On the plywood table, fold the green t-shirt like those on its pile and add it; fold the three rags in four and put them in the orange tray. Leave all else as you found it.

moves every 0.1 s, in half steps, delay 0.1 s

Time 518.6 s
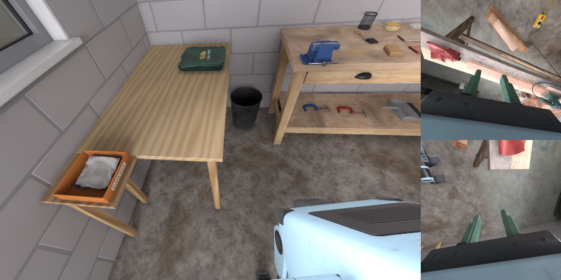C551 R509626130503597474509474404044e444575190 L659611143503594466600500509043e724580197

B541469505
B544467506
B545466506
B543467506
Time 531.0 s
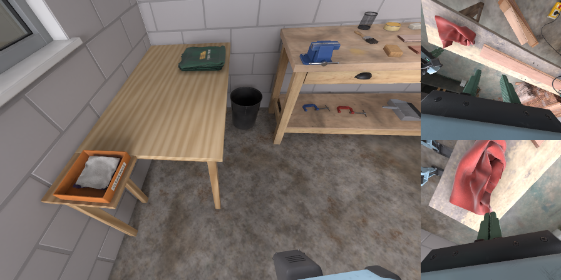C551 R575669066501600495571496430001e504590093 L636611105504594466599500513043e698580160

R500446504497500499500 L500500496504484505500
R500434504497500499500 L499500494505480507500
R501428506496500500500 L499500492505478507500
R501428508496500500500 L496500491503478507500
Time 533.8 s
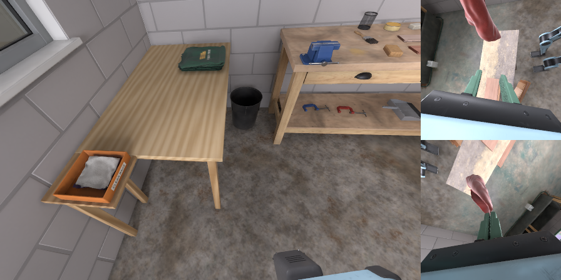C551 R562580068505595470564474428001e486544104 L622616085447581476514536592040e697589158

R466458487496502500500 L482506484512490527500
R463460486495502498500 L482506484512490527500
R460460483495504498500 L480506485512490527500
R457462482496502500500 L481506487510490528497
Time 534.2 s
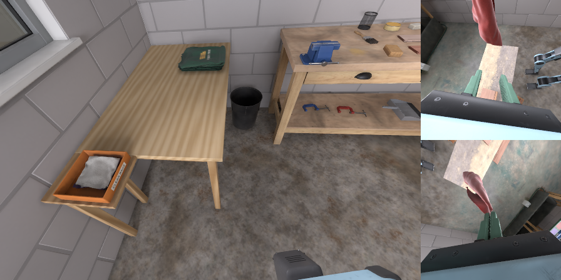C551 R554571065506594466562470428001e481540107 L619618082433571479500529596040e697593157

R456462480496502500500 L481506487510490528500
R454464479496502500500 L480508485512490527500
R451466478494504501500 L480508485512490527500
R450468476 L480508485512490527500
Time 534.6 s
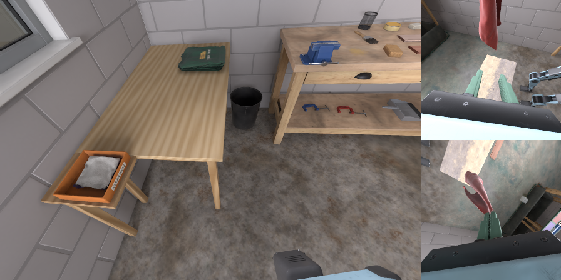C551 R544563060505593463561468428001e475539109 L614619079421558479488519597037e696597156

R448468477495502498500 L480508485512490527500
R447470475495502498500 L478508486511490526500e492520492
R451474478496502500500 L479506487510492524500e497514497
R459478481496502500500 L483504490507494521500e494516496
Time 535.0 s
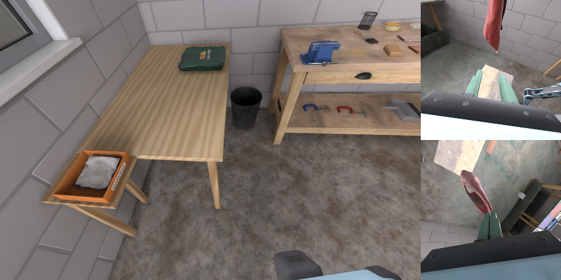C551 R533556055505591460560465428001e469539111 L610621076413543478478507597037e694602156

R469484485 L490504491505494515500
R477490488 L492504492505496511500
R489496494
hold
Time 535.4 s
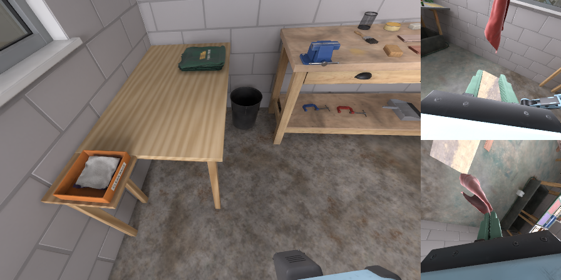C551 R527553052505591458559464428001e466539113 L607622074409534476475500597037e693605155

hold
hold
hold
hold
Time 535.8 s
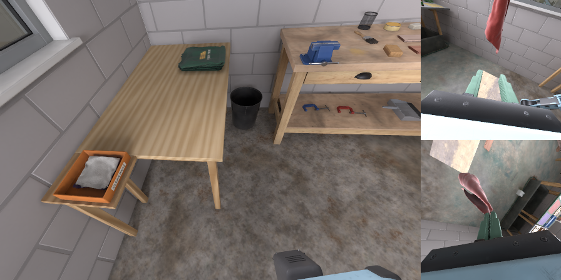C551 R527553052505591458559464428001e466539113 L607622074409534476475500597037e693605155

hold
hold
hold
hold
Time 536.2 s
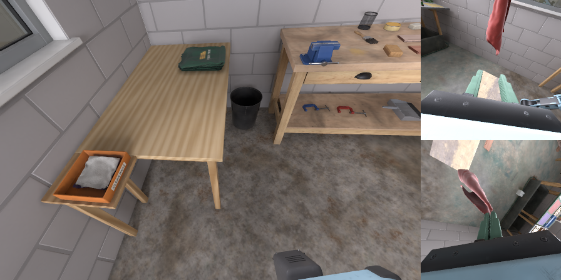C551 R527553052505591458559464428001e466539113 L607622074409534476475500597037e693605155

hold
hold
hold
hold
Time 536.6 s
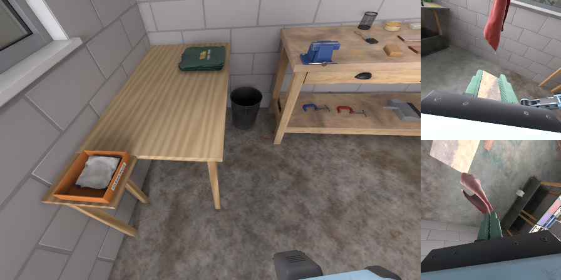C551 R527553052505591458559464428001e466539113 L607622074409534476475500597037e693605155

hold
B499500500
B496500499
B491501497
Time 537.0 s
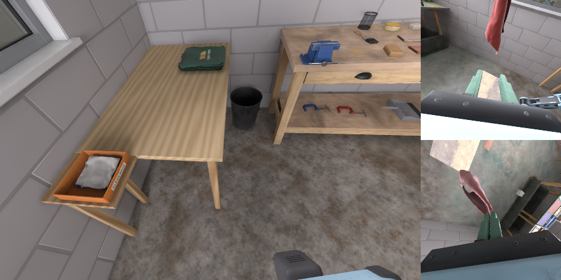C551 R527553052505591458559464428001e466539113 L607622074409535477475500597037e693605155

L499498503 B486501494
R500498504 B480501492
B474501491
B468502489
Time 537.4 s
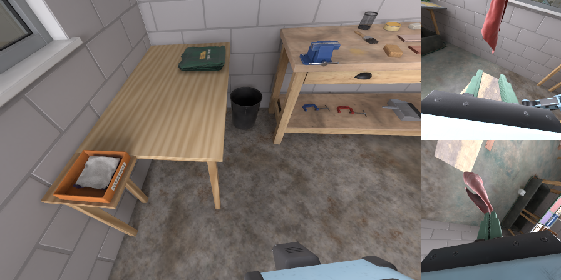C551 R524553059504591458558464427001e464539120 L605622080409534478477500597037e692605158

B464503487
B459503485
B455503484
B450503482
